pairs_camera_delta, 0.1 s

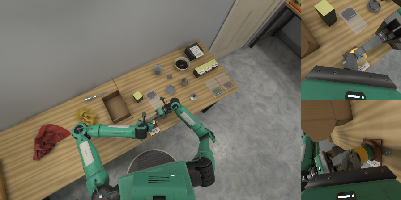R 6 140 1139, -78 54 33, 45 11 89, 12. L -22 154 1138, 15 -19 97, 96 26 -10, 0. Base. Camera 1221, 0 -35 -94

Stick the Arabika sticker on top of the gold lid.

R: position x=+2 y=+0 z=+1 rotation rx=-0.2 ry=+0.0 rz=-0.1 grip=+1 | L: position x=+0 y=+1 z=+3 rotation rx=-0.2 ry=-0.1 rz=+0.0 | base forward=+0 left=+0 turn_left=+0.0
